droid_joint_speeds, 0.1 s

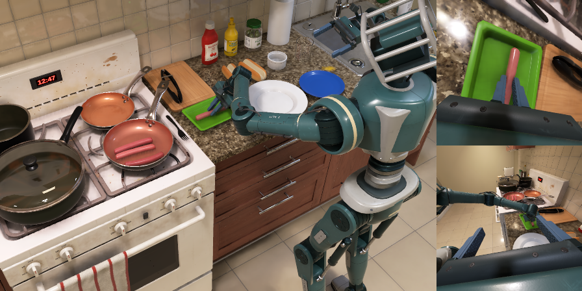R joints 49 38 -20 123 -79 70 -25, 395 -56 1264, 14 94 -31, 98 -9 16, 110. L joints 65 26 -72 64 -146 90 132, 621 287 935, 26 48 -84, 95 1 31, 14. Torso joints 480. Camera -716 1143 2272, 60 -40 -69, -54 -84 2

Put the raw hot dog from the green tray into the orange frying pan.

[0.00, 0.00, 0.00, 0.02, 0.00, 0.00, 0.01, 0.00, 0.14, 0.16, 0.07, 0.26, 0.09, 0.23, -0.08, 0.88, 0.000]
